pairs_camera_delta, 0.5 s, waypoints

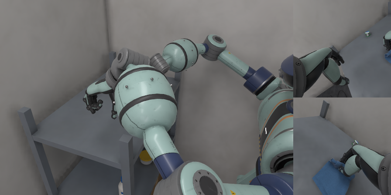R -56 32 919, 0 85 52, -93 -19 31, 0, tips 16 43 122, 23 56 125, 5 54 123, -10 43 56. L -130 43 673, -5 84 54, 91 27 -33, 53, tips 15 -13 125, 24 -80 125, 6 -81 125, -10 -40 66. Camera 911, 0 -85 -52

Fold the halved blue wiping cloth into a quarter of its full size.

R: position x=-10 y=-2 z=+3 rotation rx=+0.0 ry=-0.1 rz=+0.3 thumb thumb_x=+2 thumb_y=+20 thumb_z=-9 index index_x=-2 index_y=-12 index_z=-4 middle middle_x=+0 middle_y=-9 middle_z=-5 ring ring_x=+0 ring_y=+0 ring_z=+0 | L: position x=+0 y=+0 z=+0 grip=+1 thumb thumb_x=+0 thumb_y=+0 thumb_z=+0 middle middle_x=+0 middle_y=+0 middle_z=+0 ring ring_x=+0 ring_y=+0 ring_z=+0
